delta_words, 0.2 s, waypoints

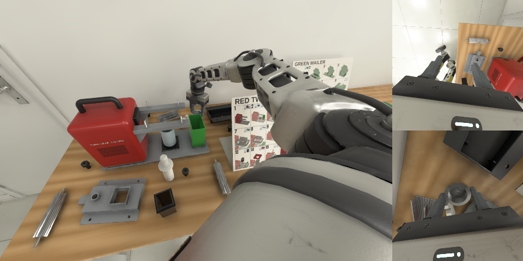R 6 447 592, -1 100 0, 83 1 -55, 58. L -451 154 -29, 0 100 0, -3 0 100, 70. Base. Head -42 45. Camera 511, 0 71 71, 100 0 0

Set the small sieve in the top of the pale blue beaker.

R left 3 up 60 near 17 ccw 3 close 10 L right 0 B500500500
